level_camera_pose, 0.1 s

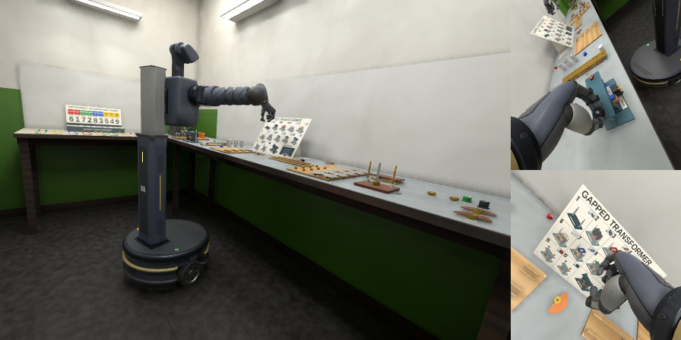R 71 -12 1589, 0 100 0, 68 0 73, 14, tips 18 26 106, 17 67 108, 7 43 74, -10 40 66, -22 39 59. L -593 97 2147, 2 100 -1, -76 2 65, 19, tips 14 -29 125, 24 -63 125, 6 -62 124, -10 -43 56, -22 -42 51. Base. Camera 1025, 2 19 98, 100 -8 0
R518497647500600500568500573014t500500500i500500500m500500500r500500500l500500500 L352524787502600499424502565019t500500500i500500500m500500500r500500500l500500500 B500500500

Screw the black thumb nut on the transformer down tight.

Ri501499500l501500500 L351524786501600499424501565022t500501499i500497500m500496500
